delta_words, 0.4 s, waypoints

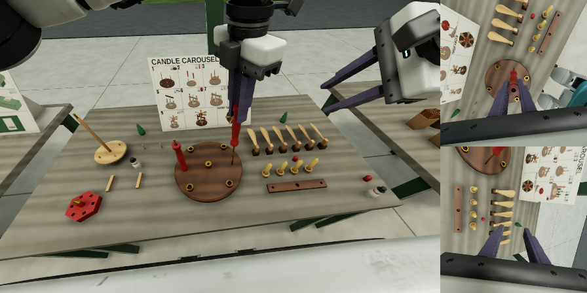R 269 206 319, -11 83 54, -6 -55 83, 50. L 44 237 291, 0 100 0, 59 0 -81, 22. Base. Head -6 52. Camera 499, 0 78 62, 100 0 0

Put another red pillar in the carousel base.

R right 0 L down 79 tipaway 0 close 22 B500500500
